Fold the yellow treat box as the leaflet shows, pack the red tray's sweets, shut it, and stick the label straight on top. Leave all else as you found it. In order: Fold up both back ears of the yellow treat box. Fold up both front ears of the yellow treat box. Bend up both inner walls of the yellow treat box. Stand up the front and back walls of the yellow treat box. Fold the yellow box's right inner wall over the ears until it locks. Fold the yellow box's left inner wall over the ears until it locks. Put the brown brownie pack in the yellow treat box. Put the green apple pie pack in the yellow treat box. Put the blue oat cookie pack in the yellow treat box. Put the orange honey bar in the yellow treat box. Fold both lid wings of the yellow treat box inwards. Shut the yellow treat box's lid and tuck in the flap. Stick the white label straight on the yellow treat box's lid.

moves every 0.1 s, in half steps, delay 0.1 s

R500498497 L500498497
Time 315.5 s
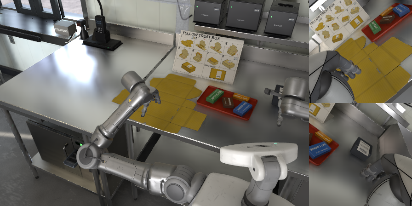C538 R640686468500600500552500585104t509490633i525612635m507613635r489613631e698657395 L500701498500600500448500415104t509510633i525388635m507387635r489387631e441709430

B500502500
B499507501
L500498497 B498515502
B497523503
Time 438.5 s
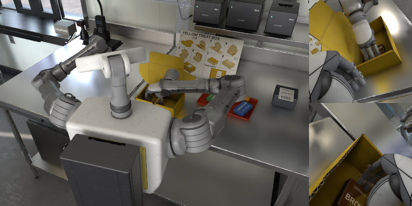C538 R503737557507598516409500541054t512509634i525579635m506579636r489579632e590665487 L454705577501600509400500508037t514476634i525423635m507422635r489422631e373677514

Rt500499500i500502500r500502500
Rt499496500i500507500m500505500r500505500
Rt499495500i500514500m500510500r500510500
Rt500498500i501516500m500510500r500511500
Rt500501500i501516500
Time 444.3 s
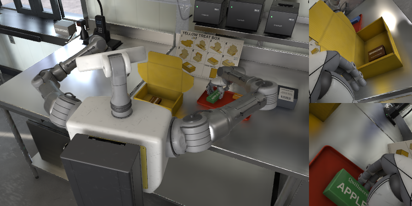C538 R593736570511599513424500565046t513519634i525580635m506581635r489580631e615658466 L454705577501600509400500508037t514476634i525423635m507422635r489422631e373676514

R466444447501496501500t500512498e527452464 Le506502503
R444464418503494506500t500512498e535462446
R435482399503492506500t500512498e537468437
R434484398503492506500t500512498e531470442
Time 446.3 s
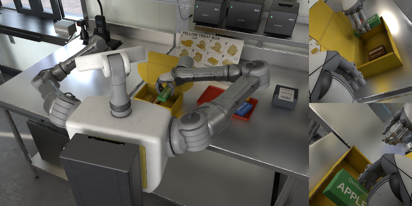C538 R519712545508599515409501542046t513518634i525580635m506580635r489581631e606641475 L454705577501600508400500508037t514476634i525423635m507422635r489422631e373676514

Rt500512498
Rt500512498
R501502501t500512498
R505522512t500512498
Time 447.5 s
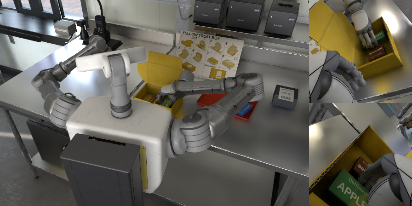C538 R521735548507599515409500541046t513519634i525580635m506580635r489580632e604657477 L454705577501600509400500508037t514476634i525423635m507422635r489422631e373677514

R500506497t499512498
Rt500512498r500499500
Rt500512498
Rt500509499i500496500m500498500
R499504499t500503500i500499500m500499500
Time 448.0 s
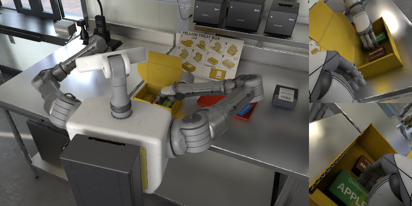C538 R521737549507598516409500541046t513518634i525579635m506580635r489580631e604658477 L454705577501600509400500508037t514476634i525423635m507422635r489422631e373677514

R497502500t500499500i500501500m500501500r500500499
R494500500r500501500
R493492501i500502500m500502500r500502500
R494458500t500501500i500503500m500502500r500502500
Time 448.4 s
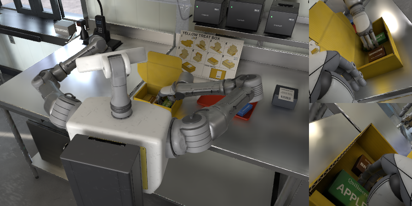C538 R520737549507599516409500541049t513515634i525580635m506580635r489581631e604658478 L454705577501600509400500508037t514476634i525423635m507422635r489422631e373677514

R499420499t500498500i500504500m500504500r500504500
R500398497t499496500i500506500m500506500r500507500
R506400492500502500500t500497500
R535422479501506499500t500499500
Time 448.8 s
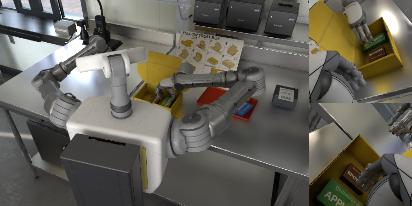C538 R519721549507598516409500541056t512513634i525586635m507586635r489586631e604650477 L454705577501600509400500508037t514476634i525423635m507422635r489422631e373677514

R571448465504508499500t500501500e548460446
R594474455503508500500e559470428
R601490451503508500500
R599506451500506500500
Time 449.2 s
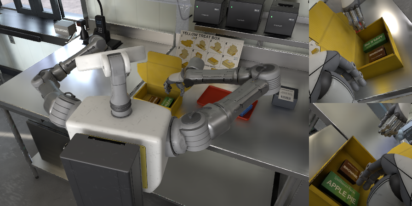C538 R534712542508598518411499546058t512513634i525587635m507588635r489588631e613640467 L454705577501600509400500508037t514476634i525423635m507422635r489422631e373676514

R597510455499506499500
R598516457499506499500
R601518462500506500500
R602520467500506500500e529486433
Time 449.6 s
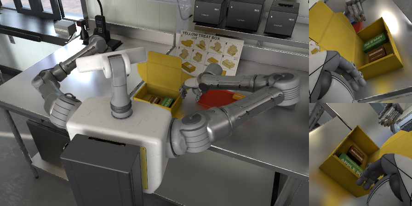C538 R554714534509598518413499550058t513513634i525587635m507588635r489588631e624639450 L454705577501600509400500508037t514476634i525423635m507422635r489422631e373677514

R603520474500506500500e521488443
R606520482499506499500
R605522491499506499500
R605520505499506499500
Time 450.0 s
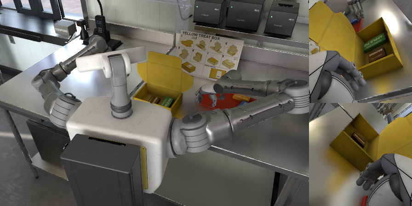C538 R575719529510598518415499553058t513513634i525587635m507588635r489588631e629638436 L454705577501600509400500508037t514476634i525423635m507422635r489422631e373677514

R603522512499508499500
R603522518499508499500
R604520522500510500500e501518507
R602516523500512500500
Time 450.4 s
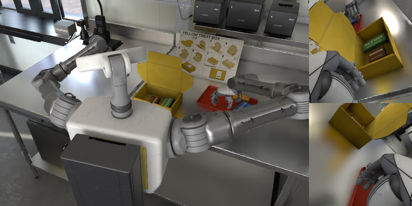C538 R597724532511598517418499557058t513513634i525587635m507588635r489588631e631640432 L454705577501600509400500508037t514476634i525423635m507422635r489422631e373677514

R604516522499514499500
R604514519497520500500
R598508516496524501500
R563504507497516500500
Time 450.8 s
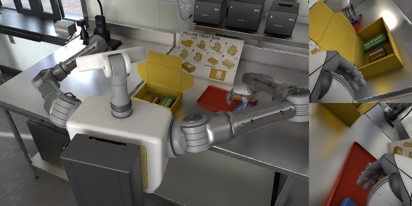C538 R618727537511598514426499567058t513513634i525587635m507588635r489588631e631644433 L454705577501600509400500508037t514476634i525423635m507422635r489422631e373676514

R523500501
hold
hold
hold
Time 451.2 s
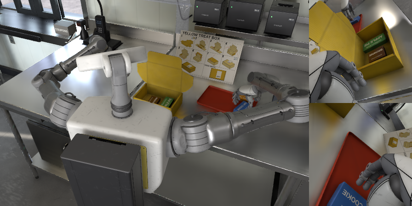C538 R624728537512599512429500570058t513513634i525587635m507588635r489588631e631646434 L454705577501600509400500508037t514476634i525423635m507422635r489422631e373676514

R499498499
hold
R499496499
R497496497
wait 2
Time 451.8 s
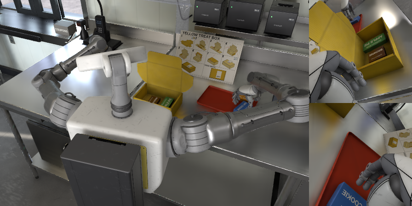C538 R624727537512598512429500570058t513513634i525587635m507588635r489588631e631646434 L454705577501600509400500508037t514476634i525423635m507422635r489422631e373676514

R500506497t500499500i500502500m500502500r500502500e497502511
R500516497t499495500i500506500m500505500r500505500
R499526499i500506500m500506500r500506500
R499532499
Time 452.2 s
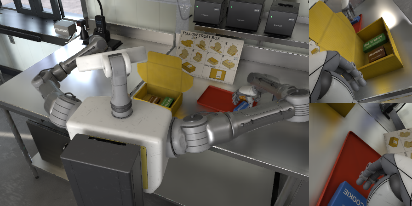C538 R624729537512598512429500570061t512512634i525589635m507589635r489590631e631646434 L454705577501600509400500508037t514476634i525423635m507422635r489422631e373676514

R500532497
R499524499t500499500
R497512497
R497504497
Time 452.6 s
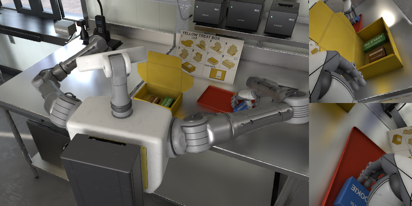C538 R624735537512599512429500570069t512509634i525593635m507594635r489595631e630649436 L454705577501600509400500508037t514476634i525423635m507422635r489422631e373676514

hold
hold
Rt500502500i500497500m500498500r500498500
Rt501505500i500494500m500495500r500495500
Rr500495500
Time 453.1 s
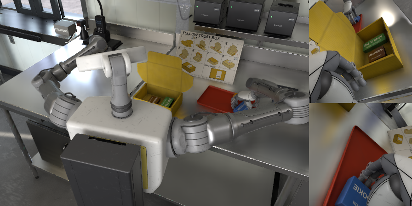C538 R624736537512598512429500570067t512509634i525592635m507593635r489594631e630650436 L454705577501600509400500508037t514476634i525423635m507422635r489422631e373676514

Rt501505500i500495500m500495500r500495500
Rt501504500i500495500m500495500r500495500
Rt501504500i500495500m500495500r500495500
Rt500499500i499500500m500495500r500495500
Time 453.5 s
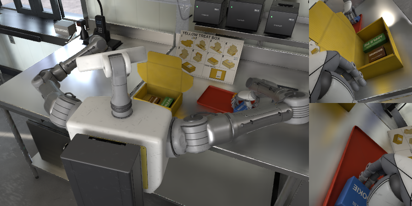C538 R624736537512598512429500570057t513514634i525586635m507587635r489587631e630650436 L454705577501600509400500508037t514476634i525423635m507422635r489422631e373676514

Rt500503500i500499500m500501500r500495500
Rt500508500i500497500m500500499
Rt501514499i500494500m500499500r500499500
Rt501513499m500497500r500498500
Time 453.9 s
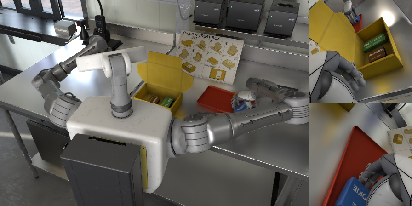C538 R624736537512598512429500570055t513514634i525585635m507586635r489584631e630650436 L454705577501600509400500508037t514476634i525423635m507422635r489422631e373676514

Rt501512499i499493500m500496500
Rt500512499i499493499
Rt500512499
Rt500512499
Rt500512498
Rt500512498r500497499
Rt500512498
Rt500512499
Rt500512499r500498500
Rt500512499
R497492497t500512499
R492468491t500512499
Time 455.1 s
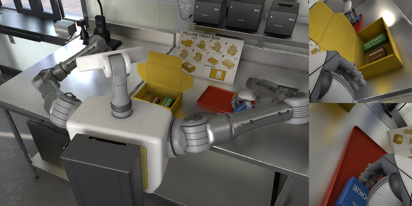C538 R624736537512599512429500570053t513515634i524584635m507584635r488584631e630650436 L454705577501600509400500508037t514476634i525423635m507422635r489422631e373676514

R479442486t500512499
R444446483500492500500t500512499e499462490
R410466482499482501500t500512499
R390482481499480501500t500512499
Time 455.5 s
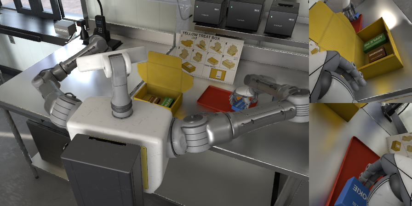C538 R617728535512598513426500567053t513515634i524584635m507584635r488584631e631644432 L454705576501600509400500508037t514476634i525423635m507422635r489422631e373677514

R388484480499482501500t500512498i500494499
R388486478499486501500t499512498
R389486476500488500500t499512498m500497499e494484517
R389490473500492500500t499512499e492484521
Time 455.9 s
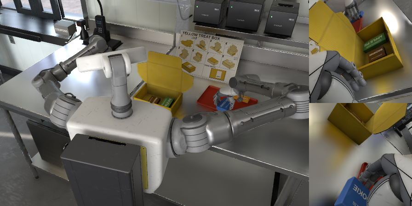C538 R594725531510599513419501558053t513515634i525584635m507584635r488584631e630641433 L454705577501600508400500508037t514476634i525423635m507422635r489422631e373677514

R388488475500492500500t499512499
R389486476499492501500t499512499
R390480481500492503500t499512499
R390474486500494503500t499512499
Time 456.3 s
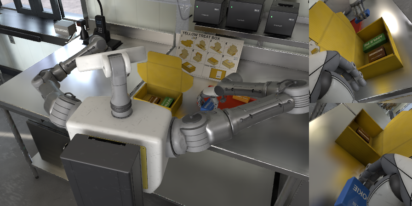C538 R572722527510599513416501554053t513515634i525584635m507584635r488584631e629638436 L454705577501600509400500508037t514476634i525423635m507422635r489422631e373676514

R393468492501492501500t499512499
R396460505501492501500t499512499e475494558
R400454515501492501500t499512499
R401460528500492500500t499512499
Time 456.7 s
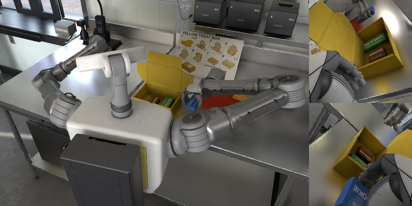C538 R550716527508599514413500549053t513515634i525584635m507584635r488584631e626638445 L454705577501600509400500508037t514476634i525423635m507422635r489422631e373676514

R401472536500492500500t499512499
R399486543501494501500t499512499
R400494545503494500500t499512499e438512589
R400502545t499512499
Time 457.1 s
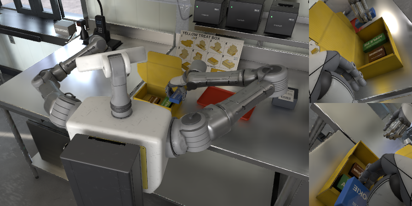C538 R530711535508599514411501545053t513515634i525584635m507584635r488584631e617638461 L454705577501600509400500508037t514476634i525423635m507422635r489422631e373677514

R406504542503496500500t499512499
R441504527t499512499
R478500509t499512498
Rt499512498
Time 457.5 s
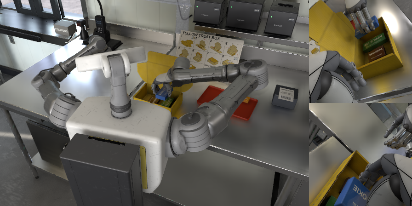C538 R514712542508599515410501543053t513515634i525584635m507584635r488584631e605641476 L453705577501600508400500508037t514476634i525423635m507422635r489422631e373677514

Rt499512498
Rt498512499
Rt498512499
R501500499t498512499
